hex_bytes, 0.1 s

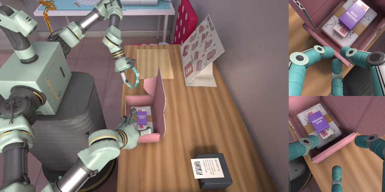R -18 621 371, 37 69 62, 59 35 -73, 64, tips 0 -40 146, 34 20 147, -35 20 147. L -54 651 651, 39 80 -45, -31 -35 -88, 12, tips 0 14 147, 12 -7 146, -12 -7 147. Base. Camera 1586, 1 75 66, 100 -1 0

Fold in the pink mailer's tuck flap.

83E7F57E187C8079AD8C78008008008008008008008008007FB82080483C8169BEE95800800800800800800800800800800800800
